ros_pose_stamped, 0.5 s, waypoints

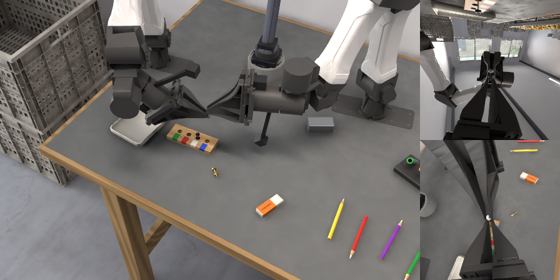R 325 -52 128, -21 63 -74, 96 27 -4, 6. L 319 -33 137, 23 -97 3, 96 23 14, 9. Camera 1032 262 902, -61 -26 -75, -36 93 -3
right_pose: {position: {x: 0.3249, y: -0.0518, z: 0.1277}, orientation: {x: -0.569, y: -0.741, z: -0.200, w: 0.296}}
right_gripper: {position: 0.0060}
left_pose: {position: {x: 0.3193, y: -0.0332, z: 0.1365}, orientation: {x: 0.470, y: 0.514, z: -0.404, w: 0.592}}
left_gripper: {position: 0.0089}

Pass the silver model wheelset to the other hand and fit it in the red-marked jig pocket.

right_pose: {position: {x: 0.3252, y: -0.0521, z: 0.1271}, orientation: {x: -0.569, y: -0.741, z: -0.199, w: 0.295}}
right_gripper: {position: 0.0000}
left_pose: {position: {x: 0.3189, y: -0.0325, z: 0.1362}, orientation: {x: 0.471, y: 0.513, z: -0.406, w: 0.591}}
left_gripper: {position: 0.0239}
